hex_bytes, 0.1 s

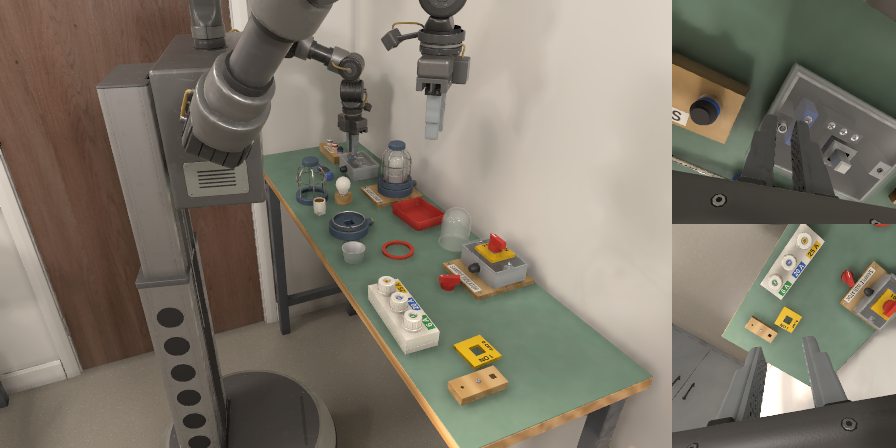R 157 285 805, 0 100 0, 35 0 94, 32. L 46 671 1679, 0 100 0, 59 0 -81, 14. Base. Camera 1585, -1 50 87, 100 2 0

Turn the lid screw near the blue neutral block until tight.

800800800800800800B5180080080080080154ADF0800800800
